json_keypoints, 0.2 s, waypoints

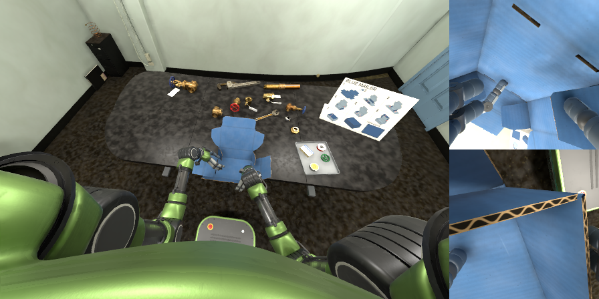R 404 -54 769, 2 20 -98, -98 21 2, 110, tips 0 -65 145, 12 63 147, -12 63 147. L 481 89 821, 0 -74 -67, 87 33 -37, 76, tips 0 47 145, 12 -46 147, -12 -46 147. Base. Camera 93 9 1645, 50 6 -86, 13 -99 0
{"right": {"points": [401.6, -77.8, 886.4, 467.7, -67.2, 767.4, 340.4, -40.2, 770.3], "thumb": [0.0, -64.5, 144.9], "index": [11.5, 62.7, 147.1], "middle": [-11.5, 62.9, 146.9]}, "left": {"points": [480.9, 177.7, 901.0, 522.6, 104.6, 802.9, 439.0, 72.6, 838.3], "thumb": [0.0, 47.3, 145.3], "index": [11.5, -46.1, 146.9], "middle": [-11.5, -46.0, 146.7]}, "base": [0.0, 0.0, 0.000]}

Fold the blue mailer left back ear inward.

{"right": {"points": [407.8, -79.5, 874.9, 467.2, -68.0, 751.9, 338.1, -40.4, 763.5], "thumb": [0.0, -66.7, 145.5], "index": [11.5, 63.0, 147.0], "middle": [-11.5, 63.3, 146.8]}, "left": {"points": [493.7, 163.2, 900.8, 534.8, 89.6, 802.9, 451.9, 58.2, 838.4], "thumb": [0.0, 46.8, 145.4], "index": [11.5, -46.5, 146.9], "middle": [-11.5, -45.9, 146.9]}, "base": [-0.2, -0.1, 0.000]}
